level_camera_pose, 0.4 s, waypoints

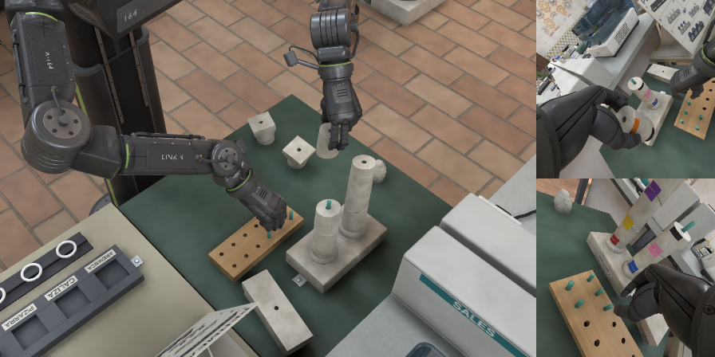R 1 986 693, 0 100 0, 93 0 -37, 8, tips 12 25 105, 13 54 106, 6 37 62, -8 34 55, -18 32 50. L 118 813 775, -5 100 4, -28 -5 96, 38, tips 13 -13 104, 20 -64 105, 5 -63 105, -9 -35 47, -18 -35 43. Base. Camera 1067, 0 77 63, 100 0 0
R500747423500600500593500463008t500500500i500500500m500500500r500500500l500500500 L529703444495600504472495596038t500500500i500500500m500500500r500500500l500500500 B500500500

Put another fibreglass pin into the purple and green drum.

R500751423501600500593500463008l501500499 L528695418499600500472500596023t502480496i499511498m500508498
